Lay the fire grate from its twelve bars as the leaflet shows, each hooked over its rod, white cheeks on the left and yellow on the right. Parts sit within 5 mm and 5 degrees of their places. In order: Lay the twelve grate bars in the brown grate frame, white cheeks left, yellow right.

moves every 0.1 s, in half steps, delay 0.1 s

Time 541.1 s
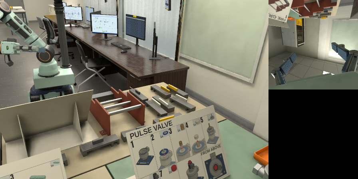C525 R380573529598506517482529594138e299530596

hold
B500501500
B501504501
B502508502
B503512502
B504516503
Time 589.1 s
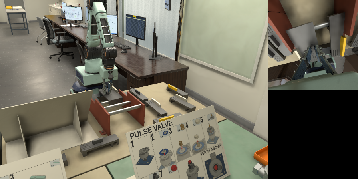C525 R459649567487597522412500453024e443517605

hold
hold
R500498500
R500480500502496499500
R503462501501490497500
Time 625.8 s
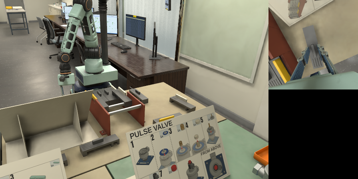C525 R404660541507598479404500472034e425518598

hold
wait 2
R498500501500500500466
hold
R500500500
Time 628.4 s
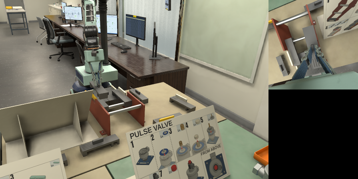C525 R453620531509598480410500456011e431512623

R572524548499494498500
R552528543
R528526527502498499500
R510518513502498499500
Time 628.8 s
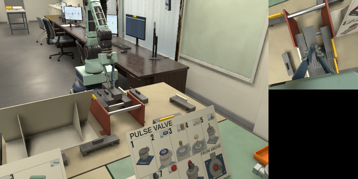C525 R470626540510597480412500452011e433512624

R502504504
hold
hold
hold
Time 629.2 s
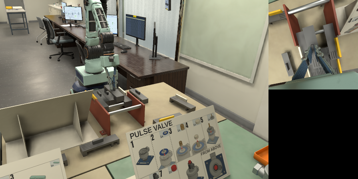C525 R471630542511598481413500452011e434512622

R498508501
R499524503
R502534506
R507532506
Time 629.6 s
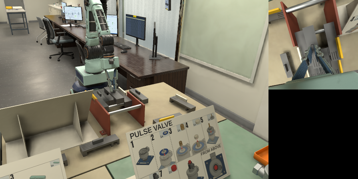C525 R471635542511598481412500452011e435512620

R504526505
R501516502
R499504503
R499496503
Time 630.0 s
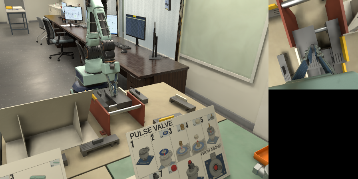C525 R472641542511598481413500451011e438513616

hold
hold
R500500500500502500522
hold
R499502503
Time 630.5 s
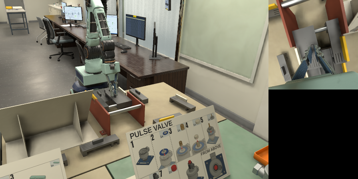C525 R472641542511597481412500452014e438513616

hold
hold
hold
R501490502
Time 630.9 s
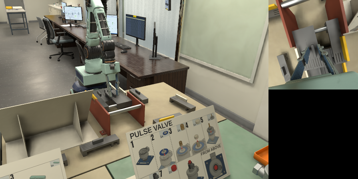C525 R472641542511598481412500452034e438513616

R501472502
R509454505
R522442512
R541450526
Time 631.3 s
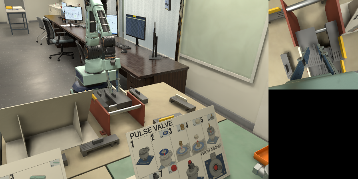C525 R474634543511598481412500452034e436513619

R560468540
R570492554
R572510564500498500500
R567520574
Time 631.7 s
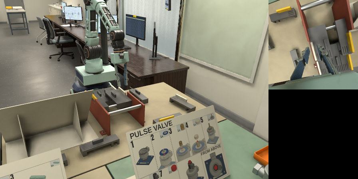C525 R487629553510598480412500452034e434512625

R561524581
R555526586
R547528589
R540530592
